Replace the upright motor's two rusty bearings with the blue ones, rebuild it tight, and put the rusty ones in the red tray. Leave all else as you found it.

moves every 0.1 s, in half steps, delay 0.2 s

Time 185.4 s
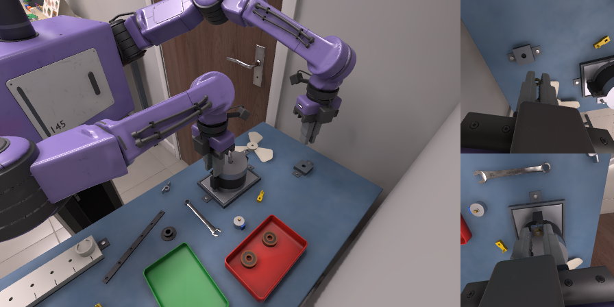C543 R487611358500600499420500559019e435548293 L550601377500600500405501470009e487528430

R498500500502330500500
R500500500502330500500
R500500500502338500500
R500506500500374500500
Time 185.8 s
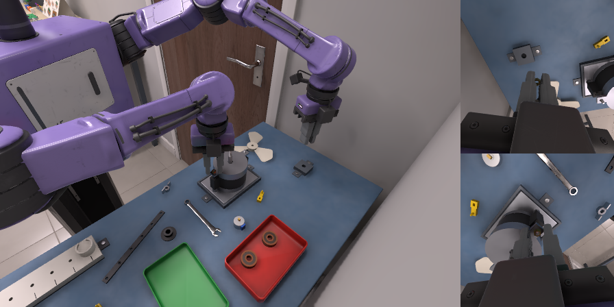C543 R487611358499600500403499478019e435545294 L550600377500600500405501470009e487528430

R500510500500414500500
hold
hold
R500502500500492500500
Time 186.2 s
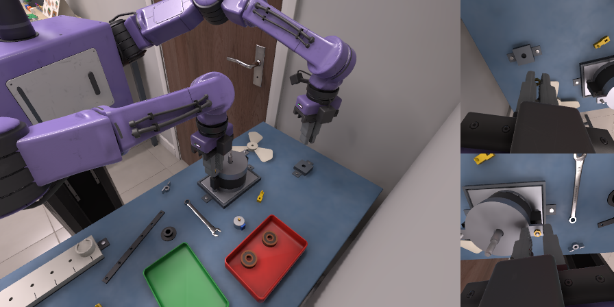C543 R487611359500600500441499419019e435542295 L550601377500600500405501470009e487528430

hold
hold
hold
R500500500500500500480
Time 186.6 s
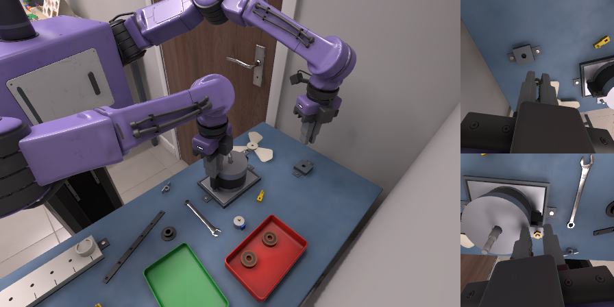C543 R487612358499600500449499414019e435543295 L550601377500600500405501470009e487528430

hold
hold
hold
R500500500500512500500
